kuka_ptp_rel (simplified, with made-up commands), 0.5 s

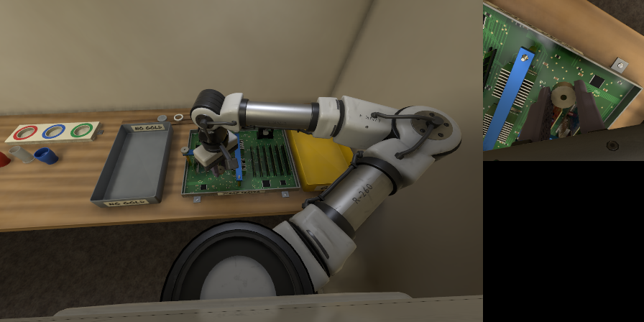R joints 61 100 -84 139 -79 87 -145, 552 49 935, 0 -1 -100, -67 74 -1, 25. Torso joints 629. Base. Head -2 54. Camera 243 -3 1410, 58 -2 -81, -4 -100 0

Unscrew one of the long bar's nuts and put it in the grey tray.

PTP_REL {A1 -21.12, A2 2.47, A3 -2.72, A4 -6.43, A5 0.81, A6 -2.59, A7 32.99}
GRIP(15.3)
